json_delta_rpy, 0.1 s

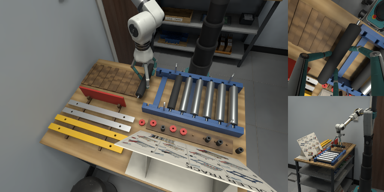R 504 -284 86, 0 -1 -100, 1 100 -1, 67, tips 0 -20 199, 44 24 200, -44 24 200. Base. Camera 983 -86 683, -52 -24 -82, -32 95 -7

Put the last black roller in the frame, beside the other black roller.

{"arm": {"position": {"x": 1.6, "y": 21.5, "z": -0.8}, "grip": 0.30}}
